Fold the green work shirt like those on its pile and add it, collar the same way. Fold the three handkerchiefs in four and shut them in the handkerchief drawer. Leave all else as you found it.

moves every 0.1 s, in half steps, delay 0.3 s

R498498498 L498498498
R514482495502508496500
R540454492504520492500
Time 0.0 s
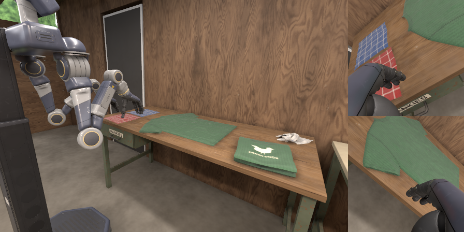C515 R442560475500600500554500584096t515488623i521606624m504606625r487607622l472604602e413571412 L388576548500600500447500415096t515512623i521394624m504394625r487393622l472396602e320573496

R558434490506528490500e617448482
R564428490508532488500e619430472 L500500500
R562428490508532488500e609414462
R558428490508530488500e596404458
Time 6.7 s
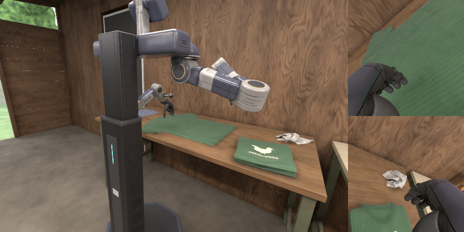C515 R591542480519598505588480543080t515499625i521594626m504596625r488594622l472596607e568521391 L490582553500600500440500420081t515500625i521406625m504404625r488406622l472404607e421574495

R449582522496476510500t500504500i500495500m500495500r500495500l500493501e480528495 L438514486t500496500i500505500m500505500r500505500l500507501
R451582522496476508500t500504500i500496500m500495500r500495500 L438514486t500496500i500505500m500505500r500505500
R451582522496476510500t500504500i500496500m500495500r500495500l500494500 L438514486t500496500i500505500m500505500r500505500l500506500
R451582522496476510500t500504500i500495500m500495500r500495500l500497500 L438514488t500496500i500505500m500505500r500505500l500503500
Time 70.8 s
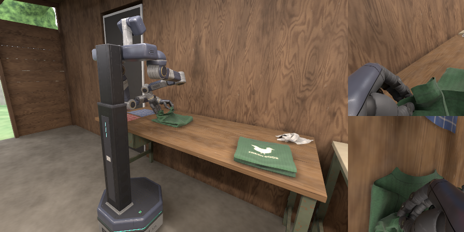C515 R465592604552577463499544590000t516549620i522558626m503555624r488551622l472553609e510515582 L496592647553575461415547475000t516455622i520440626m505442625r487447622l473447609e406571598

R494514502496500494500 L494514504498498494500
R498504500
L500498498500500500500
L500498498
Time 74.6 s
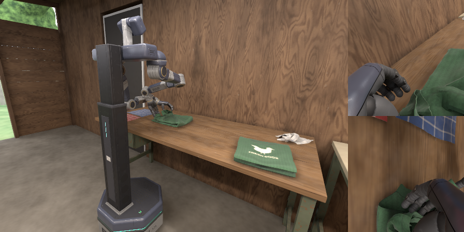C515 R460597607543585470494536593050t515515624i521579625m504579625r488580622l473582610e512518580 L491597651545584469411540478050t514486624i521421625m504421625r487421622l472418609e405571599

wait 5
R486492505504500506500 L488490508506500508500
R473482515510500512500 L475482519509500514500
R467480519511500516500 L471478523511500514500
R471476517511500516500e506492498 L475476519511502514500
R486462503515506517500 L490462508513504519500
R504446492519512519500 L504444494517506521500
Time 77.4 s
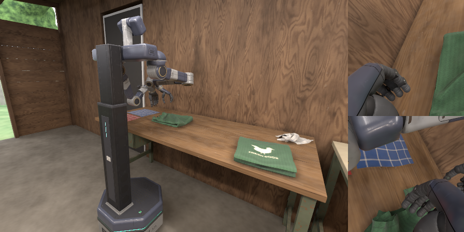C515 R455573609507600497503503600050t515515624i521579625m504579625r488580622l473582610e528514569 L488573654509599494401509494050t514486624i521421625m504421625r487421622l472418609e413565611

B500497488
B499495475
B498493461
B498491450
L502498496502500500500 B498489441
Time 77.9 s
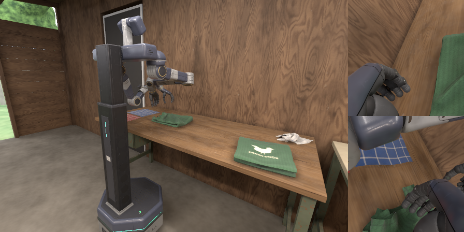C515 R460573606507600496509503600050t515515624i521579625m504579625r488580622l473582610e530514564 L495573650509599494400509499050t514486624i521421625m504421625r487421622l472418609e417565610

B498488434
B497487429
L498498496 B497487427
B497487427
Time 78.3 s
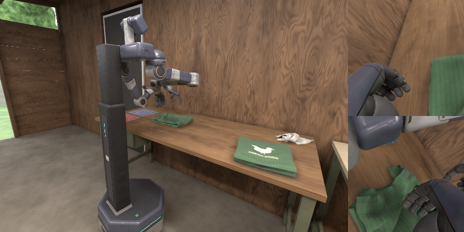C515 R477573593506600495527503596050t515515624i521579625m504579625r488580622l473582610e537514540 L519573630508599493402509518050t514486624i521421625m504421625r487421622l472418609e433565606

B498488430
B498488435
B498489442
B498491452
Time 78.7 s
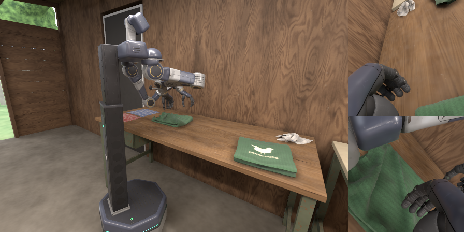C515 R491573577505600494545503589050t515515624i521579625m504579625r488580622l473582610e539514510 L539573604506599492407509537050t514486624i521421625m504421625r487421622l472418609e453565596

B498494463
B499496476
B500498489
hold
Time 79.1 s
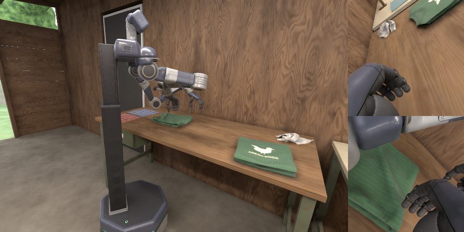C515 R499573562504600494558503581050t515515624i521579625m504579625r488580622l473582610e537514489 L551573582505599491414509551050t514486624i521421625m504421625r487421622l472418609e465565588

hold
hold
hold
L498498498
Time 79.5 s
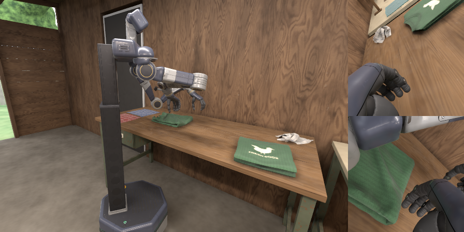C515 R500573561504600493560503580050t515515624i521579625m504579625r488580622l473582610e536514486 L553573580505599490415509552050t514486624i521421625m504421625r487421622l472418609e466565586

hold
hold
R504504502502514506500 L496504508504502504500
R508508502504526510500 L493508518506502510500
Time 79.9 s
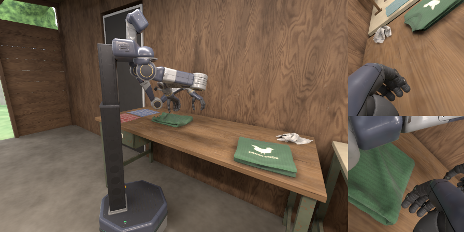C515 R500573561504600493560503580050t515515624i521579625m504579625r488580622l473582610e536514486 L553573580505599490415509552050t514486624i521421625m504421625r487421622l472418609e466565586

R510510502504530512500 L495510522506502512500
R510510502504530512500 L495510520508502510500
R512512502504532512500e496518498 L493510520508502510500
R510510504504532512500 L493510520508504512500
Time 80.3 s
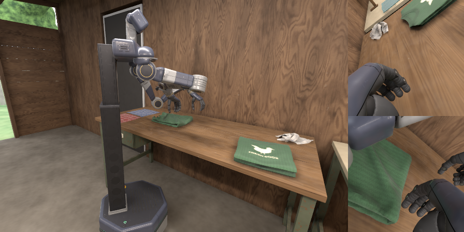C515 R502575562495600495573507568050t515515624i521579625m504579625r488580622l473582610e536518486 L552575584498600494416501554050t514486624i521421625m504421625r487421622l472418609e468564588

R510510504504530512500 L493510520508504512500
R510510502504530512500 L493510520508502510500
R510510500504530512500 L493508520508502510500
R510510500504530512500 L493508520508502512500
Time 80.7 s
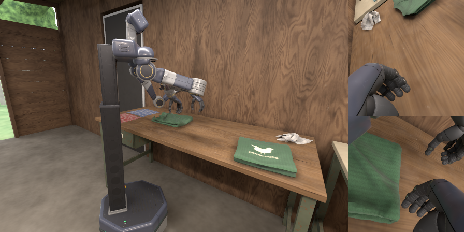C515 R504578563485599501586513549050t515515624i521579625m504579625r488580622l473582610e534523486 L550578589489599500417490555050t514486624i521421625m504421625r487421622l472418609e471562590

R510512502504530512500e492518498 L493510520508502510500
R510512502504530512500e492516500 L495510520506504510500
R510510502504532512500e492518500 L493510520506504512500
R510510502504532512500 L493510520508502510500
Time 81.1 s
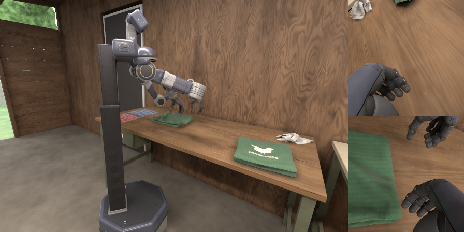C515 R506580564476597508594521528050t515515624i521579625m504579625r488580622l473582610e533528485 L549580593481598506420481556050t514486624i521421625m504421625r487421622l472418609e473560592

R508510502504530512500 L495510520508502510500
R508510500502530512500 L493510520508502512500
R510510500504530512500 L493510520508502510500
R510512502504530512500 L493512518508504510500
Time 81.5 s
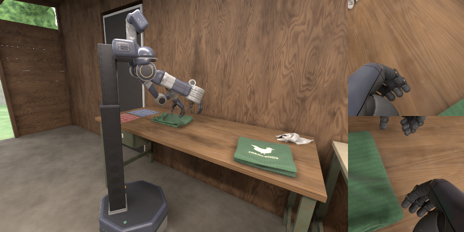C515 R508582565471594516596528509050t515515624i521579625m504579625r488580622l473582610e531532484 L548582598473596510422472557050t514486624i521421625m504421625r487421622l472418609e475557594

R508512502504530512500e492514498 L495510520508504510500
R508512502504530512500 L495510520508502510500
R508510500504530512500 L493510520506502512500
R508510500504530512500 L493510520508502512500
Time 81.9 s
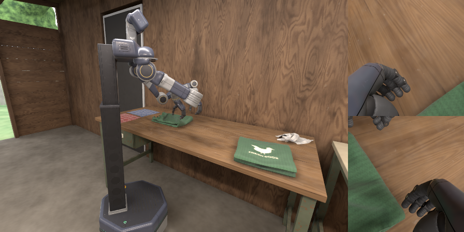C515 R511585566466591525592538487050t515515624i521579625m504579625r488580622l473582610e529537483 L547585603465592517427462556050t514486624i521421625m504421625r487421622l472418609e477555596

R508510502504530512500 L493510520508502510500
R508510502502530510500 L493510518506504510500
R504506500502518506500 L496504510504502506500
L496500502
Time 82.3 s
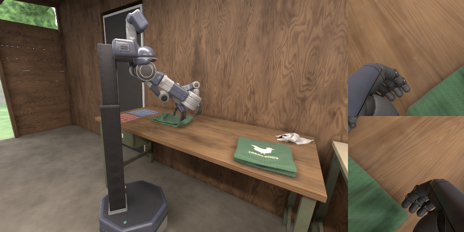C515 R513587567465587536582547468050t515515624i521579625m504579625r488580622l473582610e526541482 L545588608458588522431453555050t514486624i521421625m504421625r487421622l472418609e480552598

hold
hold
hold
hold
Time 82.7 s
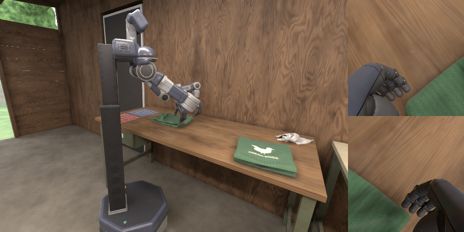C515 R514588567465585539578549462050t515515624i521579625m504579625r488580622l473582610e525543482 L545588609455586524433450555050t514486624i521421625m504421625r487421622l472418609e480551599

R498498500
R498498502
hold
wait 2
R502510498494502492500 L500510500494500492500
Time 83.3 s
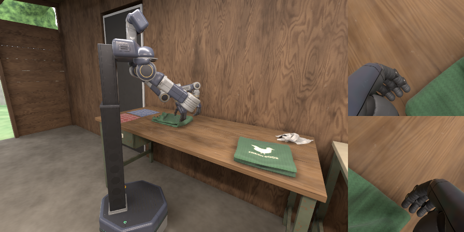C515 R513588567465585539578549462050t515515624i521579625m504579625r488580622l473582610e525543483 L545588609455586524433450555050t514486624i521421625m504421625r487421622l472418609e480551599

R504522498491504482500e503490524 L500522502489498484500
R504526498489504480500 L498528502487498481500
R506526498487504479500 L498528502485498479500
R506528498487504479500 L500528502485498479500
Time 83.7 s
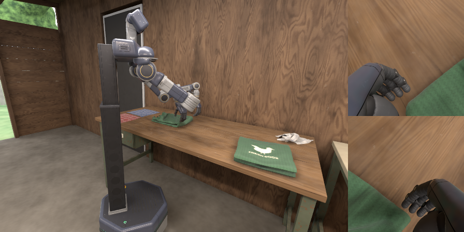C515 R515592567473590535581541458050t515515624i521579625m504579625r488580622l473582610e525542485 L545592609462591518429459557050t514486624i521421625m504421625r487421622l472418609e478553599

R506528498489504480500 L500526502487498479500
R506526498489504480500 L498526502487498481500
R506526498489504480500 L498528500487498483500
R502526498492504488500 L498526500492498488500
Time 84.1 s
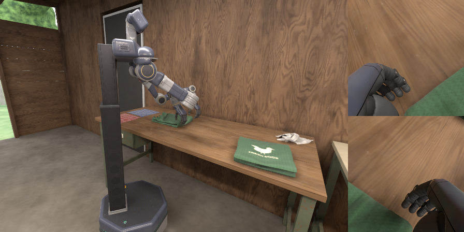C515 R517598567488596527585524453050t515515624i521579625m504579625r488580622l473582610e524541492 L546598609476597508423476560050t514486624i521421625m504421625r487421622l472418609e471559598

R500526498 L498524498
R500524498e498502500 L500524498500500500500
R498522498 L500522498
R498512498 L498512498
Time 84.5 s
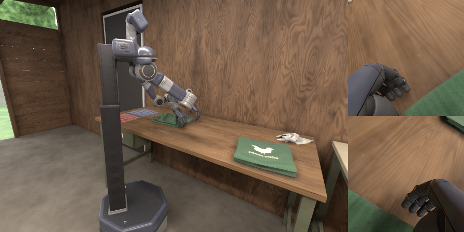C515 R518603567496597522585515450050t515515624i521579625m504579625r488580622l473582610e522543497 L546604610483599502421485560050t514486624i521421625m504421625r487421622l472418609e467562596

R498504498 Lt501499500
hold
Rm500501501
hold
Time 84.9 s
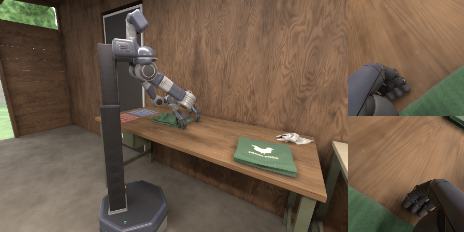C515 R518606566496597522585515450049t515514624i521579625m504579625r488579622l473582610e522543497 L546606610483599502421485560051t515486624i521421625m504421625r487421622l472418609e467562596

Rr500501500 Lm501499501
Rt500501501m500501501r500497500l500496500 Lt500498500r500504500l500504500
R496502500502500502500t500507500i500497500m500499500r500494500l500494500 Lt500492499i500503500m500501500r500505500l500506500
R494502502t501515498i500493499m500497500 L494502500502500504500t501483498i500508500m500504500r500505500
R494502502502498504500t502527494i499486498m500492499r500496500l500497500 L492502502t502470493i500515498m500508499
R494502502502498504500t502526493i499486498m500491499r500496500l500496500 L494502502502500504500t502471492i500516497m500510498r500504500l500503500
R494500502504500504500t502520493i500487497m500491498r500495500l500494500 L494502500502502504500t502478493i500513497m500510498r500506500l500506500
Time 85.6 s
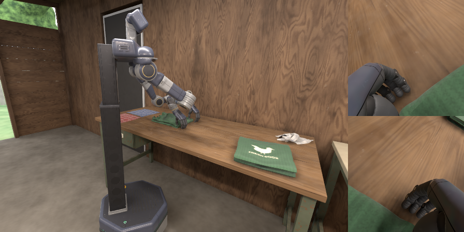C515 R518606567496597523585515450041t515521624i521576625m504578625r488575622l473577610e521543497 L546606610482598503422484560042t515480624i521425625m504422625r487425622l472424609e467562596

R494500502504500504500t498485504i501504501m500499501r500498500l500498500 L494500500504502504500t498516505i500495502m500501502r500502500l500502500
R496500500504500504500t498487505i500504502m500503502r500495500l500495500 L494500502504500504500t498513505i500496502m500497502r500505500l500505500
R494500500504498504500t499495503i500501501m500502501 L494500502504500504500t499505503i500501501m500499501r500505500l500505500
R494500502502498506500t500507499i500495500m500499500r500496500 L494500502504500504500t500497500
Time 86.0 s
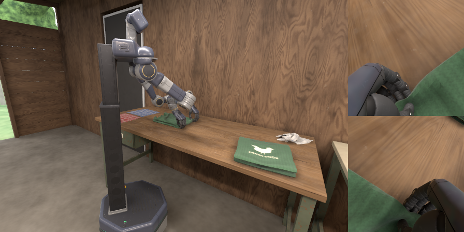C515 R517606568493597525585519451012t517540620i521564623m504568624r488570622l472572610e521543496 L545607610479598505422481560012t517460620i521435624m504431624r487430622l472428609e468562597

R494502502502498506500t501512496i500492498m500496499r500497500l500498500 L494502502504500506500t500495499i500505499m500502500r500503500l501503500
R494502502504498506500t501517494i500490497m500494499l500498500 L494502502504500506500t501490497i499507498m500504499r500503500l501503500
R494500502506500506500t502518493i499490497m500494499r500498500l500497500 L494502502504500506500t501488496i499508498m500505499
R496500500506500506500t502519491i499488496m500494498r500498500 L494502502506502508500t502481492i499511496m500506498
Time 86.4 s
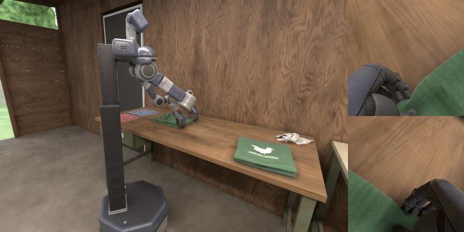C515 R516606568489596526585523452014t516537622i521563624m504568624r488565622l472568610e521544495 L544607611476597507423477560017t516465623i521435625m504431625r487435622l472433610e468561597

R496500500506498508500t503523488i499484495m500493498r500498500l500498500 L494500502506502508500t503478490i500514495m500507498r500501500l500501500
R496500500506498510500t502517493i500487496m500495499r500498500l500498500 L496500502508500508500t504475487i500517494m500508498r500501500
R496500502508498510500t502518492i500486496m500495499r500498500 L496500502508500510500t504473485i499519493m500508498r500502500l500502500
R494500502508496512500t503521490i500484495m500493498r500497500l500497500 L496500500510502512500t504470482i499521491m500509497r500502500l500502500
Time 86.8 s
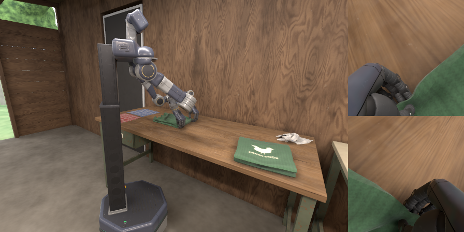C515 R515606569484594530584529454004t516543620i520562624m504564623r488563621l472565610e522545492 L543607612471595511425470559006t516457621i521438624m504436623r487438622l473436609e470560597

R496502500507496514500t503523488i499482494r500497500 L496500500510502512500i499523491r500502500l500503500
R498502500508498510500t502517493i499486496m500495499r500497500e503500482 L496502500508500510500t505469482m501509497r500502500
R498502500504500506500t501513495i499488496l500498500 L496502500506500506500t505469481i498524491m501510497r500502500l500502500
R496502500502500504500t502518492i499485495m501495499r500498500 Lt505468480i499524490r500502500
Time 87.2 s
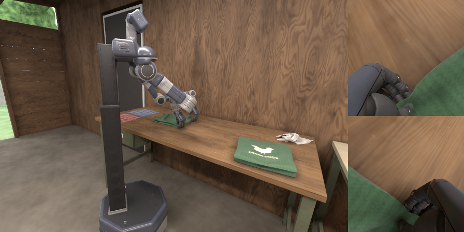C515 R514606569473590535581541458004t516543621i521561625m504562624r488560622l472561610e522546487 L543607612462591518429459557003t516456621i521438625m503438624r487440622l473439609e473558598

Rt502523489i499483494m501493498r500497500 Lt505469481m500510496r500502500l500502500
Rt503526487i499481493 Lt505470483i501523491r500502500
Rt504530483i499479491m500491496l500499500 L498502502500500500500t506469482i504524491
Rt504534479i498475489m500489496 Lt506467480i502525490m501510496l500501500
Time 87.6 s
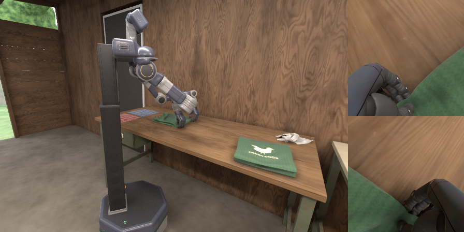C515 R514606569471589536580543459004t516543622i521561625m504562624r487559622l472560610e522546486 L542606612461590520430457557003t514456621i516438625m504439624r487442622l473440609e473557598

Lt504466479i495525489m501511496r500501500l500501500
Rr500498499l501499500 Lr500502500l500501500
Rt504535478 Li500526489
Rm501488495r500497499l500499500 Lm501512495
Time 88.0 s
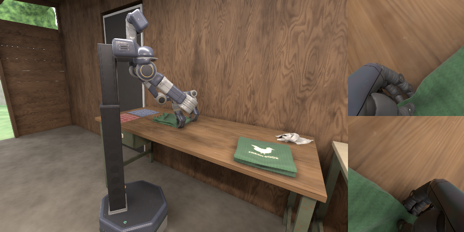C515 R514606569471589536580543459003t517543622i523561625m504561625r487558622l472559610e522546486 L542607612460590520430457557002t514456621i520439625m503439624r487444622l473442609e474557598

Ri496474489 Ll500501500
Lt507465478i500526488
Rl500499500
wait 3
R498492500 L496492500
R498480500498498498500 L496482500498500498500
R496474502498498496500 L496474500498498498500
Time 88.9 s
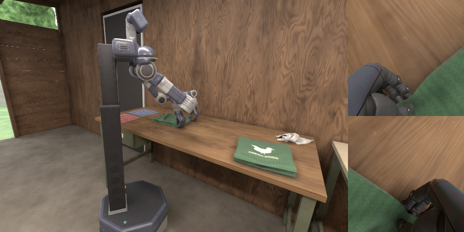C515 R514606569471589536580543459003t518543622i524561626m505561625r487557622l472557610e522546486 L542606612461590520430457557002t514456622i521440626m503439625r487445622l472443609e474557598

R496472502t502530483i496477490m500490496 L496470500498498498500
R496472500498500498500t501523489i496481493m499492497 L496470502498498498500
R494470500498500498500t500516494i499485495m499494498 L496470502498498498500
R494468502t501514494m500495498e510484512 L496468502498498498500
